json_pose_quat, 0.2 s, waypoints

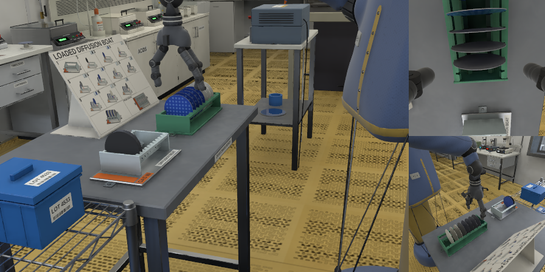R 713 -86 156, 1 0 -100, -88 48 -1, 129, tips 0 -66 176, 15 69 179, -15 103 172. Base. Camera 629 1397 505, 0 -94 -34, -100 1 -4
{"arm": {"position": [0.713, -0.086, 0.156], "rotation": [0.005, -0.509, 0.861, -0.002], "gripper": 0.129, "thumb": [0.000, -0.066, 0.176], "index": [0.015, 0.069, 0.179], "middle": [-0.015, 0.103, 0.172]}, "base": [0.000, 0.000, 0.000]}

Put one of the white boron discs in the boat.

{"arm": {"position": [0.692, -0.138, 0.152], "rotation": [0.001, -0.509, 0.861, -0.002]}}
